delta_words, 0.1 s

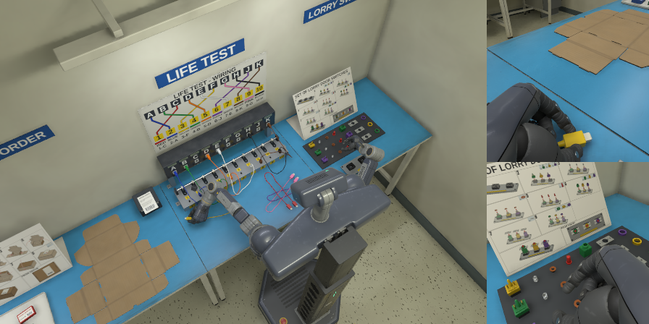R 470 1680 1171, -61 76 21, 32 0 95, 12, tips 15 28 124, 15 66 125, 7 43 74, -10 40 66, -21 39 60. L -374 1841 834, -64 77 3, 6 0 100, 4, tips 15 -33 124, 17 -59 125, 6 -44 71, -10 -40 62, -21 -40 57. Base. Camera 1855, -4 84 54, 100 5 0

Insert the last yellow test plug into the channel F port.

R right 0 close 1t499501500i500500500m500500500r500500500l500500500 L right 0 close 4t502484495i502516495m500500497r500500497l500500498 B500500500
